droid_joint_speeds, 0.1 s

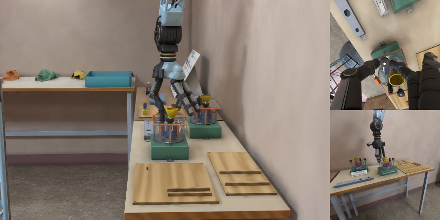R joints 24 72 22 116 74 -22 -47, 550 -31 145, 0 0 -100, 73 -68 0, 24, tips 0 -26 175, 30 108 170, 0 21 178, -30 103 173. Torso joints 906. Camera 4 -1648 484, 31 93 -20, 95 -31 0

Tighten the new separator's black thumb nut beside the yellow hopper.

[-0.01, 0.00, 0.00, 0.00, 0.03, 0.00, -0.01, 0.84, 0.000, -0.025, 0.000, 0.000, 0.011, -0.006, 0.000, 0.021, 0.003, 0.000, 0.000, 0.000, 0.000]
